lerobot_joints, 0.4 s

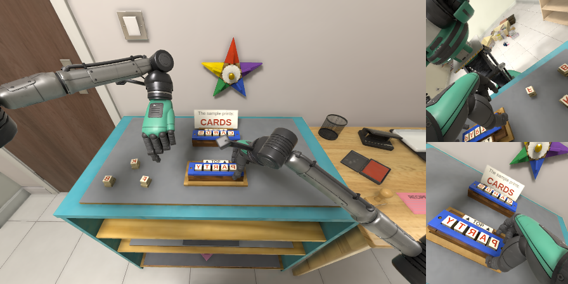R joints 40 35 -45 123 27 -84 61, 471 -57 58, -2 23 -97, 100 0 -2, 35, tips 15 13 124, 15 81 126, 6 44 73, -10 41 63, -22 40 57. L joints 103 32 -98 75 124 -113 -132, 462 158 141, -3 -2 -100, 100 0 -3, 32, tips 15 -14 124, 15 -79 125, 6 -44 74, -10 -40 66, -21 -39 59. Torso joints 237. Base. Head 1 36. Camera 145 2 474, 73 2 -69, 2 -100 0
{"right_j1.pos": 39.7, "right_j2.pos": 35.4, "right_j3.pos": -45.2, "right_j4.pos": 122.8, "right_j5.pos": 27.1, "right_j6.pos": -84.3, "right_j7.pos": 60.9, "right_grip.pos": 36, "right_thumb_x.pos": 15.0, "right_thumb_y.pos": 12.6, "right_thumb_z.pos": 124.3, "right_index_x.pos": 14.5, "right_index_y.pos": 81.3, "right_index_z.pos": 125.5, "right_middle_x.pos": 6.5, "right_middle_y.pos": 43.7, "right_middle_z.pos": 73.3, "right_ring_x.pos": -9.7, "right_ring_y.pos": 40.9, "right_ring_z.pos": 63.2, "right_little_x.pos": -21.7, "right_little_y.pos": 40.0, "right_little_z.pos": 57.2, "left_j1.pos": 102.8, "left_j2.pos": 31.6, "left_j3.pos": -98.2, "left_j4.pos": 75.0, "left_j5.pos": 124.0, "left_j6.pos": -112.6, "left_j7.pos": -132.5, "left_grip.pos": 33, "left_thumb_x.pos": 14.9, "left_thumb_y.pos": -14.4, "left_thumb_z.pos": 124.3, "left_index_x.pos": 14.9, "left_index_y.pos": -79.3, "left_index_z.pos": 125.5, "left_middle_x.pos": 6.3, "left_middle_y.pos": -43.5, "left_middle_z.pos": 74.0, "left_ring_x.pos": -9.8, "left_ring_y.pos": -40.2, "left_ring_z.pos": 66.0, "left_little_x.pos": -21.5, "left_little_y.pos": -39.1, "left_little_z.pos": 59.5, "t1.pos": 237.3, "forward.pos": 0.0, "left.pos": 0.0, "turn_left.pos": 0.0, "pan.pos": 1.4, "tilt.pos": 35.7}

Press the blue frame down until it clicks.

{"right_j1.pos": 39.5, "right_j2.pos": 39.9, "right_j3.pos": -39.3, "right_j4.pos": 125.8, "right_j5.pos": 35.5, "right_j6.pos": -82.8, "right_j7.pos": 56.8, "right_grip.pos": 36, "right_thumb_x.pos": 15.1, "right_thumb_y.pos": 12.7, "right_thumb_z.pos": 124.3, "right_index_x.pos": 14.6, "right_index_y.pos": 81.8, "right_index_z.pos": 125.6, "right_middle_x.pos": 6.5, "right_middle_y.pos": 43.7, "right_middle_z.pos": 73.7, "right_ring_x.pos": -9.8, "right_ring_y.pos": 39.9, "right_ring_z.pos": 65.3, "right_little_x.pos": -21.8, "right_little_y.pos": 40.0, "right_little_z.pos": 58.6, "left_j1.pos": 102.8, "left_j2.pos": 31.5, "left_j3.pos": -98.2, "left_j4.pos": 75.0, "left_j5.pos": 124.0, "left_j6.pos": -112.6, "left_j7.pos": -132.4, "left_grip.pos": 33, "left_thumb_x.pos": 14.8, "left_thumb_y.pos": -14.5, "left_thumb_z.pos": 124.3, "left_index_x.pos": 14.8, "left_index_y.pos": -79.2, "left_index_z.pos": 125.5, "left_middle_x.pos": 6.3, "left_middle_y.pos": -43.5, "left_middle_z.pos": 73.5, "left_ring_x.pos": -9.8, "left_ring_y.pos": -40.2, "left_ring_z.pos": 66.0, "left_little_x.pos": -21.6, "left_little_y.pos": -39.2, "left_little_z.pos": 59.5, "t1.pos": 237.3, "forward.pos": 0.0, "left.pos": 0.0, "turn_left.pos": 0.0, "pan.pos": 1.3, "tilt.pos": 35.6}
